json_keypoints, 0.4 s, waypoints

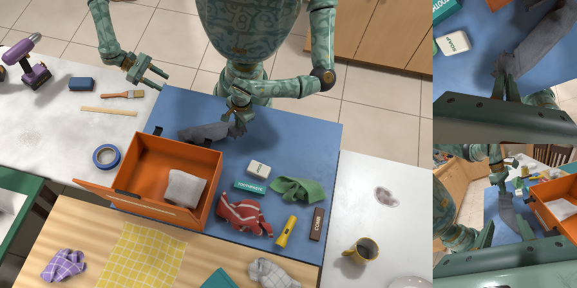R 394 -235 248, 10 90 -42, 99 -11 -1, 47. L 425 67 130, 1 0 -100, -64 -77 0, 7. Base. Camera 1177 200 1368, -46 -14 -88, -25 97 -2
{"right": {"points": [382.0, -343.2, 298.2, 360.2, -231.1, 248.5, 427.0, -238.5, 247.9]}, "left": {"points": [424.3, 67.4, 249.8, 416.6, 56.6, 129.8, 433.7, 77.1, 129.8]}, "base": [0.0, 0.0, 0.000]}

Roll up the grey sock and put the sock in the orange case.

{"right": {"points": [395.5, -321.2, 288.3, 374.1, -204.7, 250.9, 437.8, -208.2, 258.9]}, "left": {"points": [413.4, 59.7, 276.1, 411.1, 52.8, 155.5, 432.2, 70.3, 157.3]}, "base": [-0.2, -0.1, 0.000]}
